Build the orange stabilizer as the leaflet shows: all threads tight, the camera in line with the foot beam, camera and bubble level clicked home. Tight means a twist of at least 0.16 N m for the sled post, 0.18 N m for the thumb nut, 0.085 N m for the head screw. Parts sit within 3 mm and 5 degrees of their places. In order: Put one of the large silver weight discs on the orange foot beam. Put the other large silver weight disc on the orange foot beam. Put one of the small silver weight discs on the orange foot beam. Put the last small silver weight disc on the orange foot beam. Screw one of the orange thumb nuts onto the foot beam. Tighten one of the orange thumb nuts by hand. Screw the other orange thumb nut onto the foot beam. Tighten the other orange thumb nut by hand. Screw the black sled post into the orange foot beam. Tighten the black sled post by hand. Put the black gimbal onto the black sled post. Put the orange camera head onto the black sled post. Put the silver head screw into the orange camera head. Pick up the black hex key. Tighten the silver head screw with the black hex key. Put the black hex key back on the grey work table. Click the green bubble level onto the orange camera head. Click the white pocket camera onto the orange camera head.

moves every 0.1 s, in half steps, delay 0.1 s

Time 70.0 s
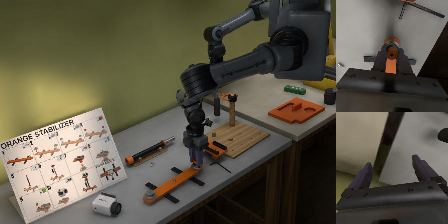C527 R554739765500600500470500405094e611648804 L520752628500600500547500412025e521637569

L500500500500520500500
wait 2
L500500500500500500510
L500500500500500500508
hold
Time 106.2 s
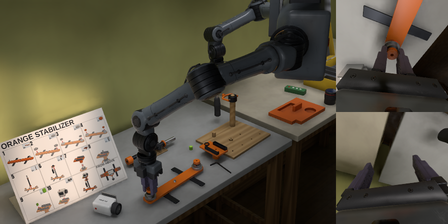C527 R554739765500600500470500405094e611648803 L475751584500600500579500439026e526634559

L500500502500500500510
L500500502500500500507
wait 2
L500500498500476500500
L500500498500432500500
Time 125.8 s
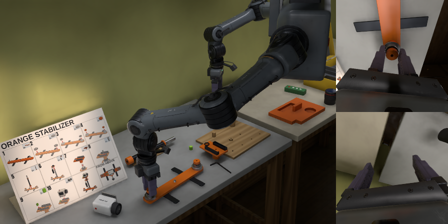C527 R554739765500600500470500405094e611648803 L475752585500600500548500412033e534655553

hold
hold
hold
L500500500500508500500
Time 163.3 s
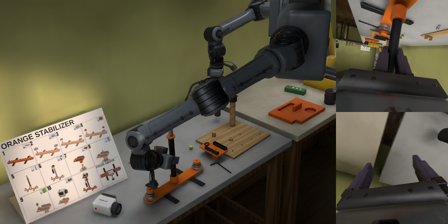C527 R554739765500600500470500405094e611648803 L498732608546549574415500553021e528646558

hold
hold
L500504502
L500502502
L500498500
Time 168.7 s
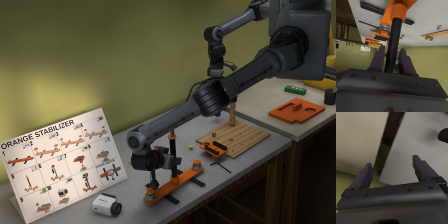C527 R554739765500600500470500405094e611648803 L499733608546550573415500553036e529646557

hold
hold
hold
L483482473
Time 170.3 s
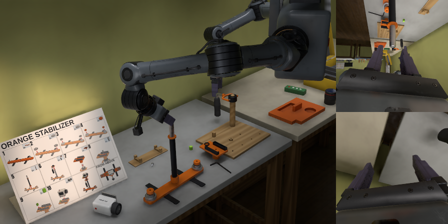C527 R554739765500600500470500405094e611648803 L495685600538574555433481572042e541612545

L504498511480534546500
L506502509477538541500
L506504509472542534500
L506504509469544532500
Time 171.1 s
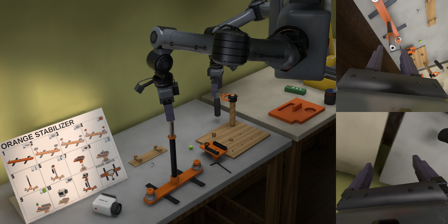C527 R554739765500600500470500405094e611648803 L497685605505600505501495600042e542601548

L500500502495508505500
hold
hold
L500532500
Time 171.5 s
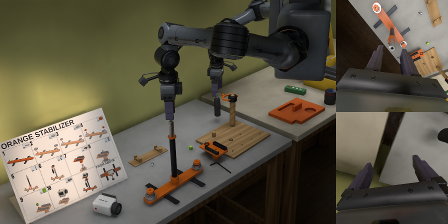C527 R554739765500600500470500405094e611648803 L497685605500600500509500600042e542600549

L500564500
L502572500
L500570500
L500570500e484540499
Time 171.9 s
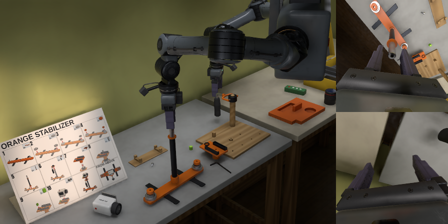C527 R554739765500600500470500405094e611648803 L497698605500600500508500600042e539606550

L500566500e485546497
L502540500e491532498
L500512500e498512498
hold
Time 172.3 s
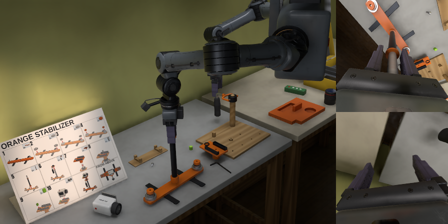C527 R554739765500600500470500405094e611648803 L497709605500600500508500600042e536613550

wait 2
L502500500500500500460
L500500500500500500460
L500500500500500500460
hold
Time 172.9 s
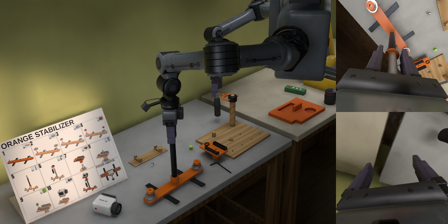C527 R554739765500600500470500405094e611648803 L497709605500600500508500600035e536613549

L500500500500500500465
hold
L500500500500508500500
L500500500500546500500e500508498
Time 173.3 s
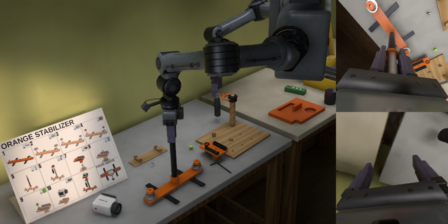C527 R554739765500600500470500405094e611648803 L497709605500600500511500599031e536613549

L500500500500586500500
L500500500500602500500
L500500500500604500500
L500500500500606500500
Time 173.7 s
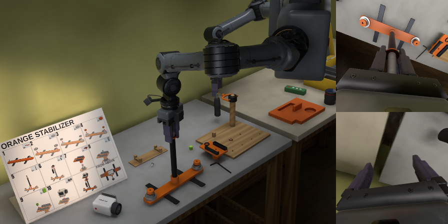C527 R554739765500600500470500405094e611648803 L497709605500600500574500567030e536613549

L500500500500606500500
L500500500500606500500
L500500500500606500500
L500500500500606500500
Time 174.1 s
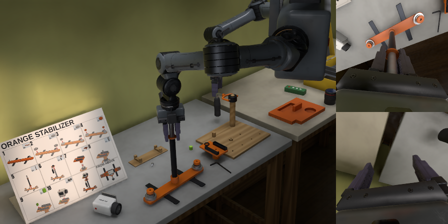C527 R554739765500600500470500405094e611648803 L497709605500600500600500491030e536613549

L500500500500606500500
L500500500500606500500
L500500500500598500500
L500500500500560500500
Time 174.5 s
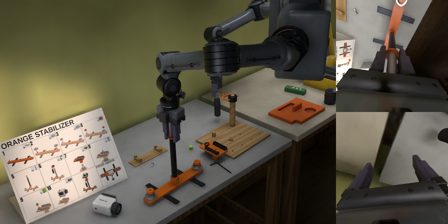C527 R554739765500600500470500405094e611648803 L497709605500600500563500423030e536612550

L498500500500520500500
hold
hold
L500500500500500500510
L500500500500500500507
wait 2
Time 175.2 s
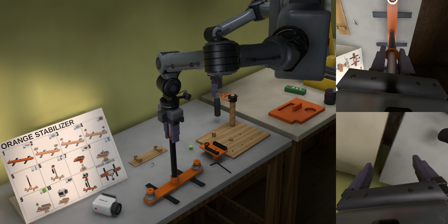C527 R554739765500600500470500405094e611648803 L497709605500600500556500417030e536612550

hold
hold
L500500500500492500500
L500500500500454500500e500496502
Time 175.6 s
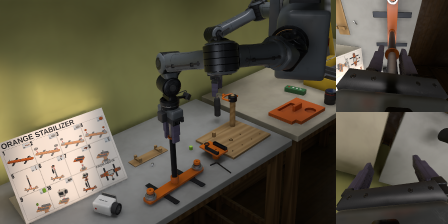C527 R554739765500600500470500405094e611648803 L497709605500600500557500418037e536612550

L500500500500414500500
L500500500500398500500
L500500498500394500500
L500500498500394500500
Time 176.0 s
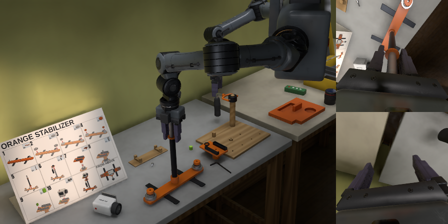C527 R554739765500600500470500405094e611648804 L497709605500600500595500468037e536614549

L500500500500394500500e500506498
L500500500500394500500
L500500500500394500500
L500502500500394500500e500504500
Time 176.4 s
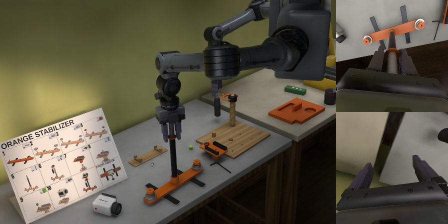C527 R554739765500600500470500405094e611648803 L497709605500600500588500548037e537616548

L500500500500394500500
L500500500500394500500
L500500500500394500500
L500500500500394500500e498500502
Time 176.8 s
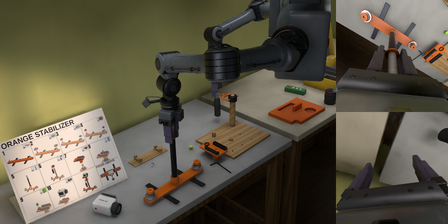C527 R554739765500600500470500405094e611648804 L497710605500600500524500597037e537618548

L500500500500394500500
L500500502500394500500
L502500500500394500500
L500500500500394500500e500506498
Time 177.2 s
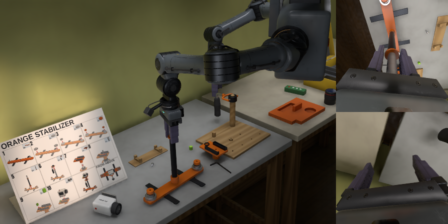C527 R554739765500600500470500405094e611648804 L497710605500600500445500584037e537619548

L500500500500394500500
L500500500500394500500
L500500500500394500500e500502500
L500500500500394500500
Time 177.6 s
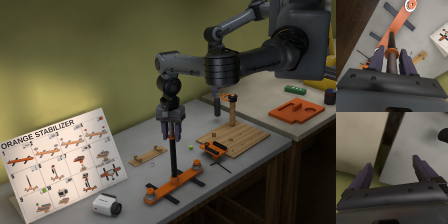C527 R554739765500600500470500405094e611648803 L497710605500600500401500517037e537620547

L500500500500394500500
L500500500502394500500e502502498
L500500500502394500500
L500500500500394500500
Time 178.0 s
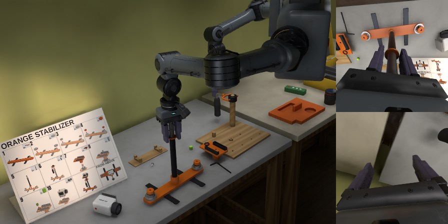C527 R554739765500600500470500405094e611648803 L497709605500600500421500439037e537621547

L500500500500394498500e498492502
L500500500500394500500
L498500500500402500500e500498500
L502500500500440500500
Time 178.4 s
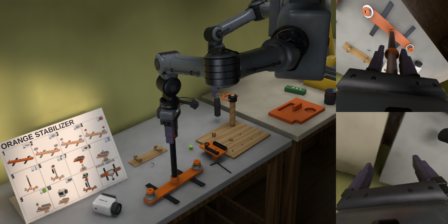C527 R554739765500600500470500405094e611648803 L497710605500600500490500401037e536620547

L500498500500480500500
hold
hold
L500500500500502500462
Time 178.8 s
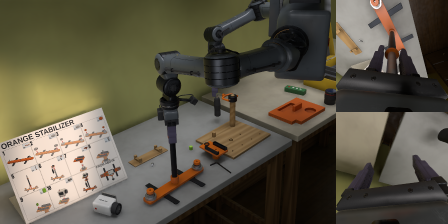C527 R554739765500600500470500405094e611648803 L497709605500600500508500400037e536620547

hold
hold
hold
hold
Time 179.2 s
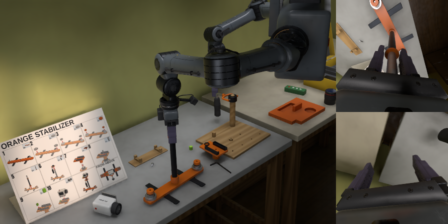C527 R554739765500600500470500405094e611648803 L497709605500600500507500400035e536620547

hold
L500500500500506500500
L500500500500544500500
L500502500500586500500e499494504
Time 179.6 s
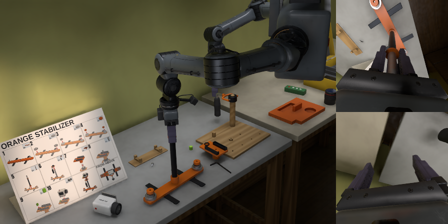C527 R554739765500600500470500405094e611648803 L497709605500600500500500400031e536620547

L500502500500602500500
L500502500500604500500
L500502500500606500500e500494500
L500502500500606500500
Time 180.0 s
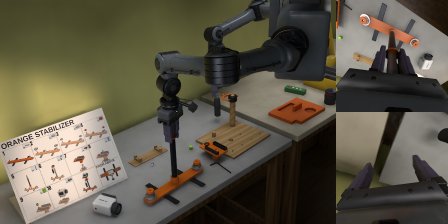C527 R554739765500600500470500405094e611648804 L497709605500600500430500429031e536619548

L500502500500606500500
L500502500500604500500e500490502
L500502498500604500500
L500502498500606500500
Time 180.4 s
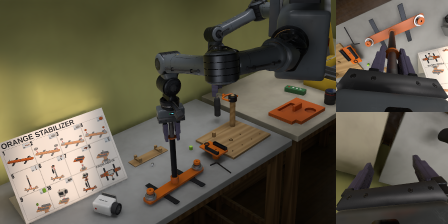C527 R554739765500600500470500405094e611648804 L497709605500600500400500502031e536617548

L500502500500606500500e499490504
L500502500500604500500
L500502498500604500500
L500502498500606500500
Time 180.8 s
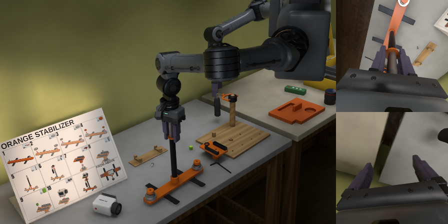C527 R554739765500600500470500405094e611648804 L497710605500600500433500574031e536616549

L498502500500606500500e498492502
L498502500500604500500
L498502500500604502500e500492502
L498502500500606502500
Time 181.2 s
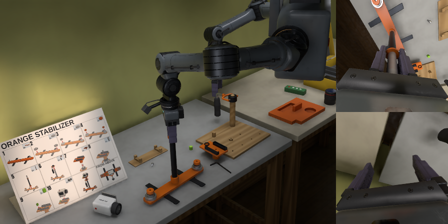C527 R554739765500600500470500405094e611648803 L497710605500600500508500600031e536614549

L498502500500606500500e500490502
L498502500500606500500
L498502500500606500500e500508498
L498502500500604500500
